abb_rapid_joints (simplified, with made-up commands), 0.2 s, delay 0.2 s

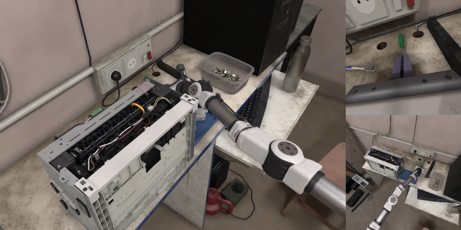R joints 4 91 99 21 -67 -29 142, 1135 -212 775, 89 -13 -44, -14 -99 2, 4. Torso joints 400. Camera 543 493 1521, 44 -57 -70, -80 -60 -1
MoveAbsJ [4.1,91.2,99.4,21.4,-66.5,-28.6,141.9], v10, fine, tool0;
g_MoveTo 3.9;
Set_torso [399.9];

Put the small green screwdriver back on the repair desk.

MoveAbsJ [4.3,90.9,99.3,21.1,-66.4,-28.3,142.0], v10, fine, tool0;
g_MoveTo 0.1;
